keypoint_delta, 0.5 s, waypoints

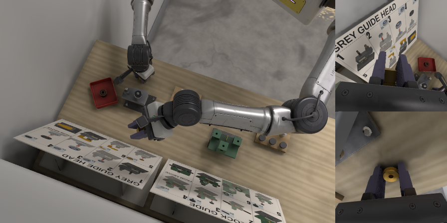R -108 1223 560, 0 100 0, -75 0 67, 27. L -93 916 249, -81 56 -21, -25 0 97, 22. Camera 1237, 0 95 32, 100 0 0

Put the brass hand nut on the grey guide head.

R499439488479500518519500482 L500500500505500479495500521
